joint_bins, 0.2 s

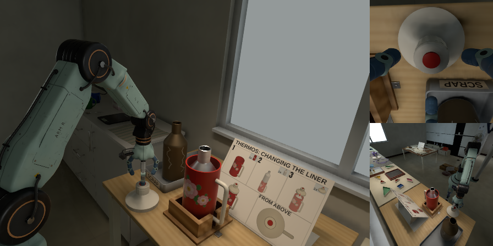R joints -5 22 106 -1 43 -35, 454 38 131, 0 0 -100, 76 65 0, 82, tips 0 -49 147, 42 24 146, -42 25 147. Torso joints 228. Camera -229 -529 700, 82 46 -35, 52 -85 7

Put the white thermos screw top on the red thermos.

128 137 131 128 116 128 147 128 128 128 128 128 128 128 128 128 128
